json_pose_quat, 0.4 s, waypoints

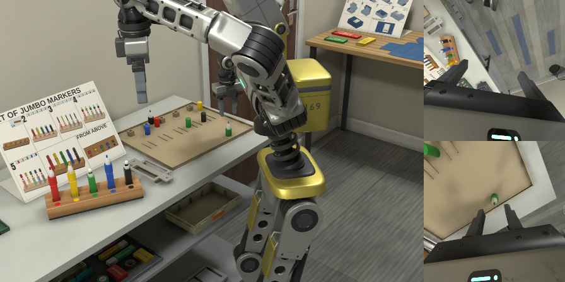R 89 -442 109, 0 0 -100, -97 -26 0, 43. L 390 259 517, 0 0 -100, 0 100 0, 110. Base. Camera 361 1324 935, -10 -88 -47, -99 14 -4
{"right": {"position": [0.089, -0.442, 0.109], "rotation": [0.000, -0.793, 0.609, -0.001], "gripper": 0.043}, "left": {"position": [0.390, 0.259, 0.517], "rotation": [0.000, 0.000, 1.000, 0.000], "gripper": 0.110}, "base": [0.000, 0.000, 0.000]}

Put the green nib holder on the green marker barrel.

{"right": {"position": [0.089, -0.443, 0.030], "rotation": [-0.003, -0.796, 0.606, -0.001]}}
